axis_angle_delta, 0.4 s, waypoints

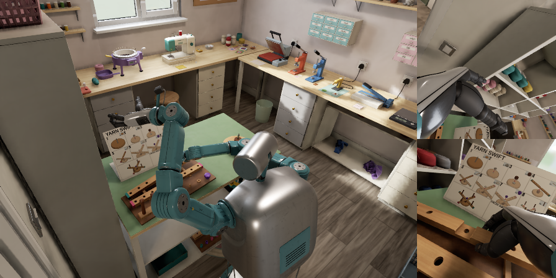R 656 180 61, 8 38 -92, 98 13 14, 30, tips 15 23 124, 21 68 125, 4 67 125. L 476 414 630, 100 5 -7, 7 -94 34, 96, tips 15 12 123, 21 -106 124, 4 -106 125. Base. Camera -365 627 1120, 65 -46 -60, -55 -83 3

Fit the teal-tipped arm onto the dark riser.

right position: -0.4 -7.2 5.6; rotation: 0.11 -0.02 -0.99 8.5; gripper: 1.5; thumb: 0.4 3.4 -1.2; index: -0.1 -2.2 -0.8; middle: 0.0 -1.1 -0.4
left position: 0.0 0.0 0.0
base: 0.0 -0.1 0.0
